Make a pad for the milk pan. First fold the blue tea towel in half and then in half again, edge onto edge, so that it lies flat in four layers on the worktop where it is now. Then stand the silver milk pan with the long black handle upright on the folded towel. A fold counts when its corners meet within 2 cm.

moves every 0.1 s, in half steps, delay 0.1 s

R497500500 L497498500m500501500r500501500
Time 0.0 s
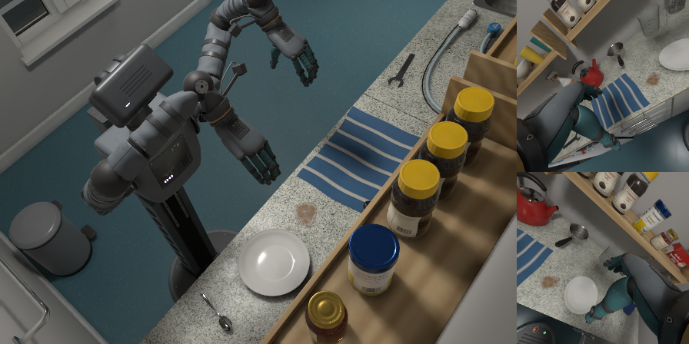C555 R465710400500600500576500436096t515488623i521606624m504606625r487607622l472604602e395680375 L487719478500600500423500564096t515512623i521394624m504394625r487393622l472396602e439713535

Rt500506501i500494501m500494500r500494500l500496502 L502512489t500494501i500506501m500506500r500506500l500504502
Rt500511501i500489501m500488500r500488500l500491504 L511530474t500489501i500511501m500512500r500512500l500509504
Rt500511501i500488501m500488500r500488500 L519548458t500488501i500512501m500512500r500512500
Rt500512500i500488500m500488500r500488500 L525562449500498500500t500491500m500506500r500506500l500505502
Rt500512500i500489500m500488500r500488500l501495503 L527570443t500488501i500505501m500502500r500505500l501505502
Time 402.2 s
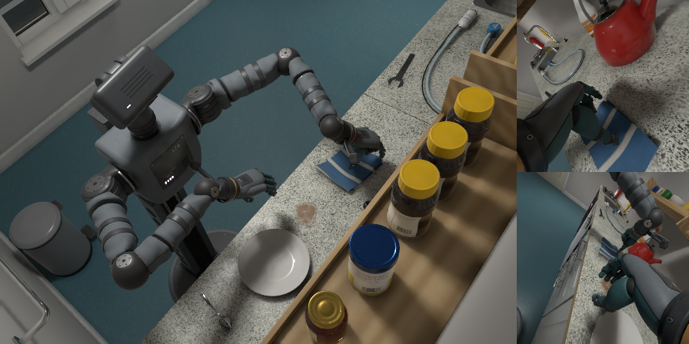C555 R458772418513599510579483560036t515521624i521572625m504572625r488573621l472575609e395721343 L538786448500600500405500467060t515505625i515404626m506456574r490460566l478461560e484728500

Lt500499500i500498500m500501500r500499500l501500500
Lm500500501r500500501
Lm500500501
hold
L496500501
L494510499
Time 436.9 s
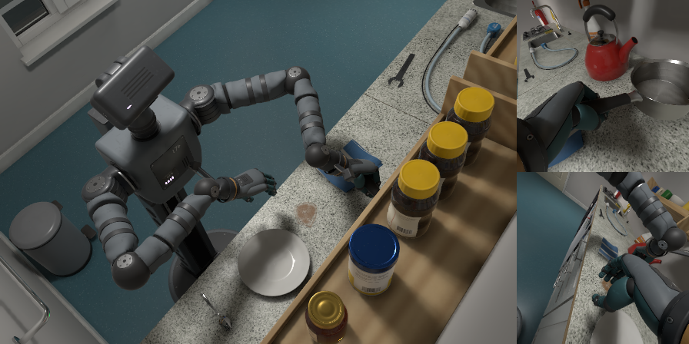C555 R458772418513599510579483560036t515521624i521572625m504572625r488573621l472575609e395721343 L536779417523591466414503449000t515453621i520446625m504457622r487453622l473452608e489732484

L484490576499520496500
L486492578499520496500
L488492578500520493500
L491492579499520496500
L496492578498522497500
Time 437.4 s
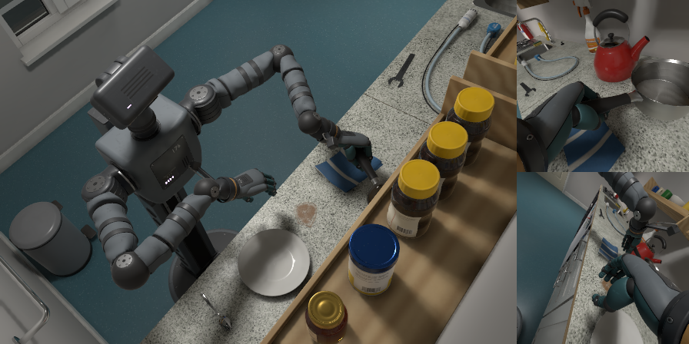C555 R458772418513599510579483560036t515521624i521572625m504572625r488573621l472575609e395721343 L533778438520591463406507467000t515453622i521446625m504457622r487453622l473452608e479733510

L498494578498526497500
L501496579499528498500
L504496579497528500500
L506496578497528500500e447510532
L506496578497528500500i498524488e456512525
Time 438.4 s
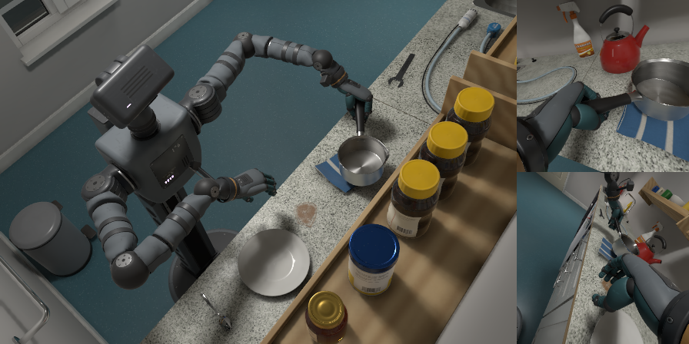C555 R458772418513599510579483560036t515521624i521572625m504572625r488573621l472575609e395721343 L536779482500591459402508517000t515453622i522447625m504457622r487453622l473452608e451738533

L492512536497516500500
L492512526497514500500
L492508516
L494500505497504500500
L494498499
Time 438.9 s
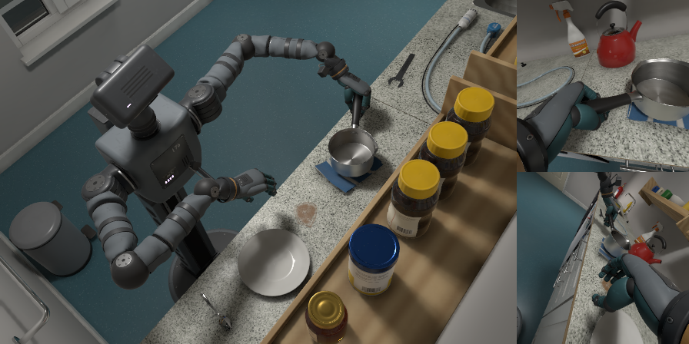C555 R458772418513599510579483560036t515521624i521572625m504572625r488573621l472575609e395721343 L535782490496591458405509528000t515453622i522447625m504457622r487453622l473452608e450740534

Li497525487
hold
hold
hold
L496496498497500502500
hold
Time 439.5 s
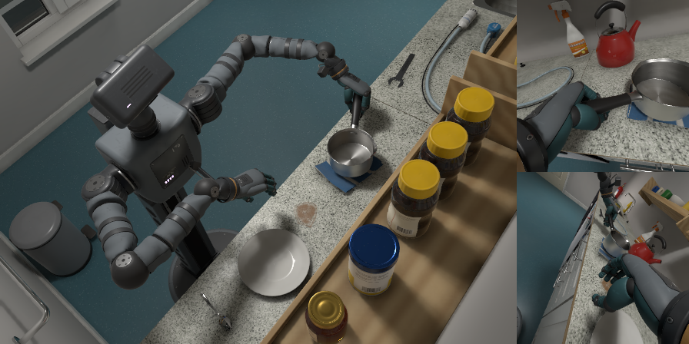C555 R458772418513599510579483560036t515521624i521572625m504572625r488573621l472575609e395721343 L535782490495591459405509529000t515453622i522447625m504457622r487453622l473452608e450740534

hold
L494496499t506478489
hold
hold
L492502496
L490508493
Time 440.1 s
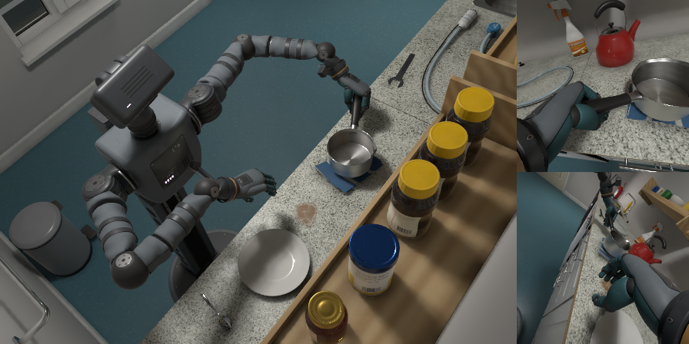C555 R458772418513599510579483560036t515521624i521572625m504572625r488573621l472575609e395721343 L535783489495591458405508529000t516453622i522447625m504457622r487453622l473452608e450740534

L488510491
L490510493
L487510492
L488510491
L491510494i497526486
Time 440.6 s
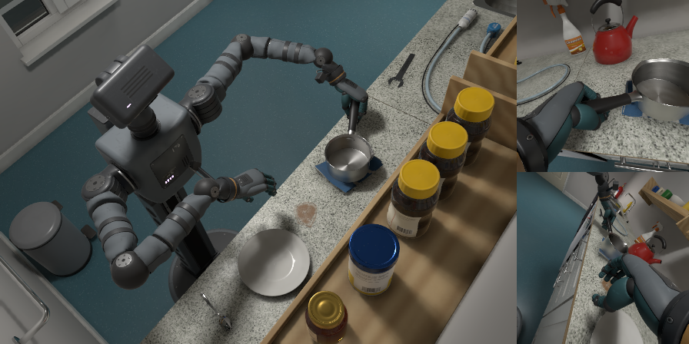C555 R458772418513599510579484560036t515521624i521572625m504572625r488573621l472575609e395721343 L533787487495591458405508529000t516453622i522447625m504457622r487453622l473452608e449740534

L493510498
L494506499
hold
hold
L496498498500500500500
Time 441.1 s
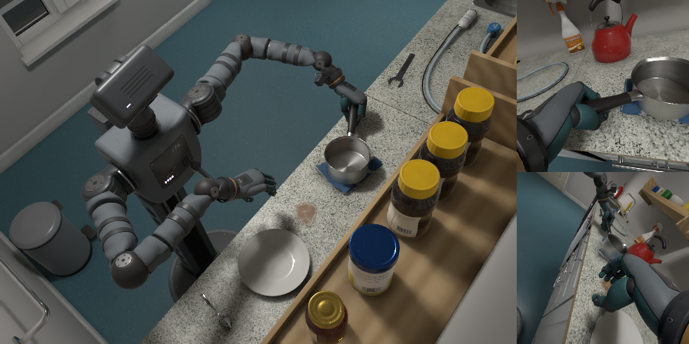C555 R458772418513599510579483560036t515521624i521572625m504572625r488573621l472575609e395721343 L532789487495590458405508529000t516453622i521447625m504457622r487453622l473452608e449740534

hold
hold
L497500500502500499500t505483493i498520490m501502499
Lt502494498i499507498m500501500
Lt500501500i500499500m500499500
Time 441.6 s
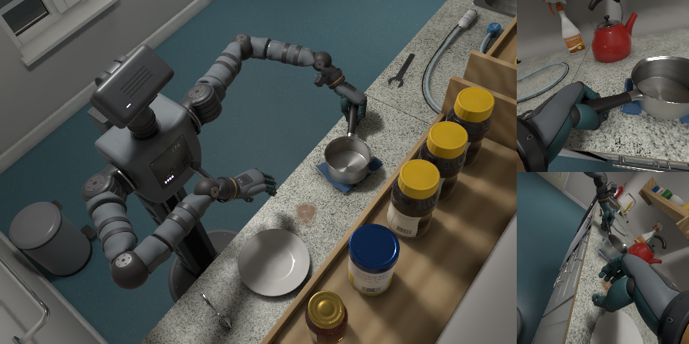C555 R458772418513599510579483560036t515521624i521572625m504572625r488573621l472575609e395721343 L532789487495591459405508529000t516454622i521447625m504457622r487453622l473452608e449740534

Li500499500r500498500l500498500
Lt500502499i500499499m500497499r500497500l500497500
Lt500503500i500499499m499497500r500496500l500496500
Lt499508501i500496499m499492501r500493500l499494500
Lt499519503i500490500m498482503r500481501l499485501
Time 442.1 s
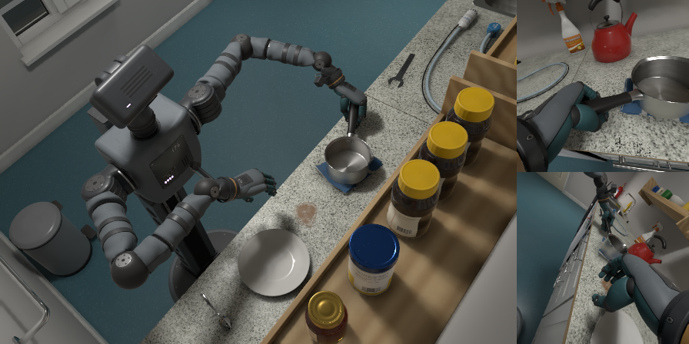C555 R458772418513599510579483560036t515521624i521572625m504572625r488573621l472575609e395721343 L532789487495591459405508529000t516455621i522443625m504455621r487450622l472449608e449740534

Lt499524502i500485500m498480503r499483501l500480501
Lt500523502i500482501m500478503r499481500l500482501
Lt500518500i500484500m500485501r500484499l501483500
Lt500509500i499491500m502485500r501488499l501487500
Lt500504500m502491500
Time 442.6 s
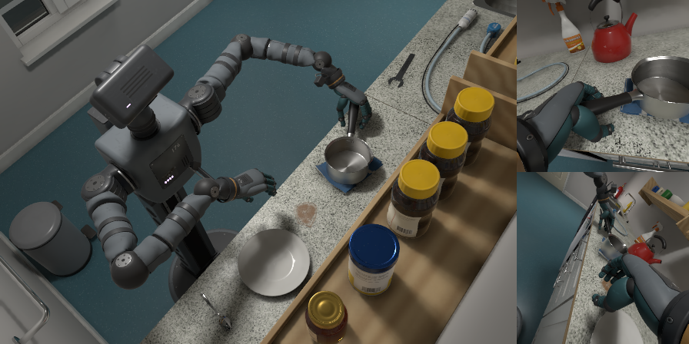C555 R458772418513599510579483560036t515521624i521572625m504572625r488573621l472575609e395721343 L532789487495591459405508529046t515485624i522421625m502427625r487423622l472423610e449740534

hold
hold
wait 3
Rt500495500i500505500m500506500r500506500l501505500 L498480507t500505500i500495500m500495500r500495500l500495500
Rt500489500i500511500m500511500r500511500l501508500 L498458517t500511500i500489500m500489500r500489500l500492499
Rt500484500i500516500m500516500r500515500l500514500 L499442526t500513500i500487500m500487500r500487500l500491498
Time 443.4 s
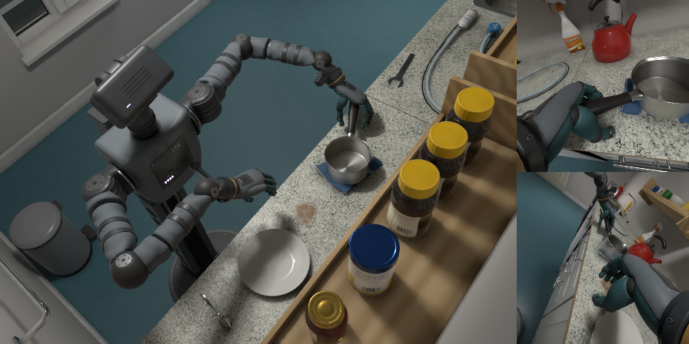C555 R458772418513599510579483560038t515521624i521573625m504573625r488574621l472576609e395721343 L532788488495591459405508529054t515488624i521419625m504419625r488418622l472416610e449740534

Rt500482500i500517500m500517500r500517500l500514498 L499434528498500501500l500493498
L499430528l500495498
Rl500505498 L499430526l500497499e512498496
L500428520m500499500e515500494
Rl499505498 L500428517
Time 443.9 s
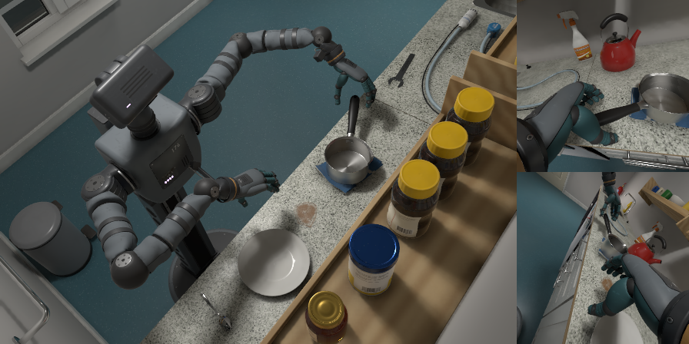C555 R457772418513599510579484560079t515500625i521594626m504594626r488595622l473591609e395721343 L533770495495591458405508529079t515501624i521406625m504406625r488406622l473406608e448739535

L500438513
L498452507
L497470502
hold
hold
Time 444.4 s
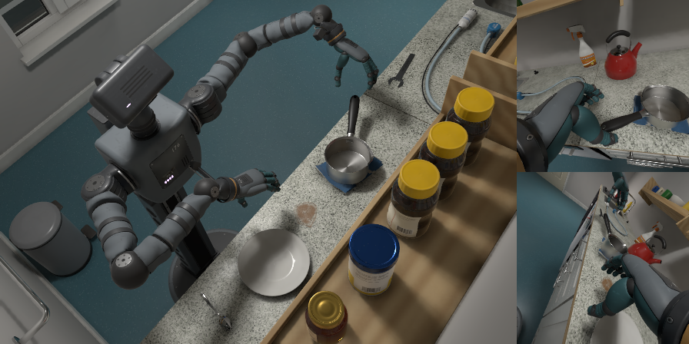C555 R458772418513599510579483560080t515499624i521594625m504594626r488595621l473594608e395721343 L533755498495591458405508529080t515501624i521406625m504406625r488406622l472405607e452737533

hold
hold
L478490507
L459480515
L445474521
L438470521
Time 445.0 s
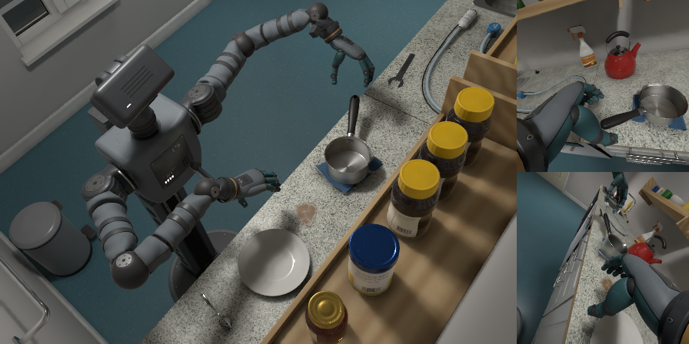C555 R458772418513599510579484560080t515499624i521594625m504594626r488595621l473594608e395721343 L529753500495591458405508529080t515501624i521406625m504406625r488406622l472405607e449738535

L440470520
L444472519
L452478516
L462482513
L478488507
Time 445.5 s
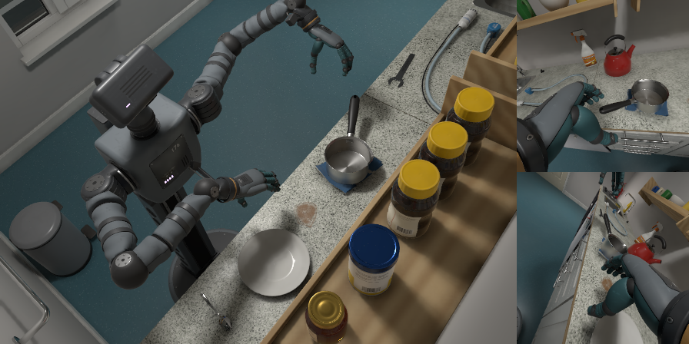C555 R457772418513599510579483560080t515499624i521594625m504594626r488595621l473594608e395721343 L515746506495591458405508529080t515501624i521406625m504406625r488406622l472405607e438739538

L490496503
hold
hold
hold
hold
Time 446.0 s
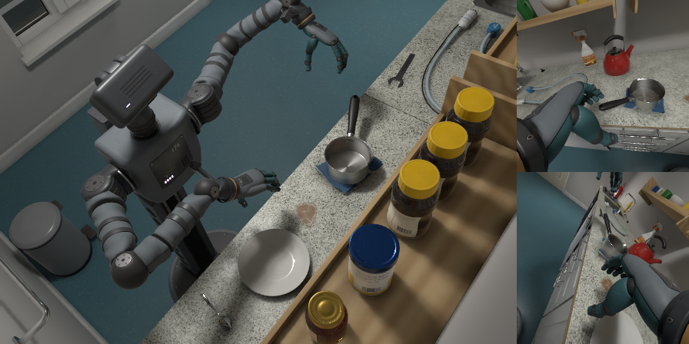C555 R458772418513599510579484560080t515499624i521594625m504594626r488595621l473594608e395721343 L512745507495591458405508529080t515501624i521406625m504406625r488406622l472405607e437740538

hold
hold
hold
hold
hold
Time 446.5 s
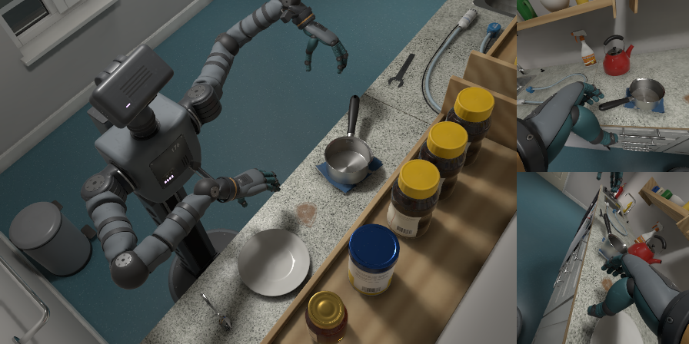C555 R458772418513599510579483560080t515499624i521594625m504594626r488595621l473594608e395721343 L512745507495591458405508529080t515501624i521406625m504406625r488406622l472405607e437740538

done
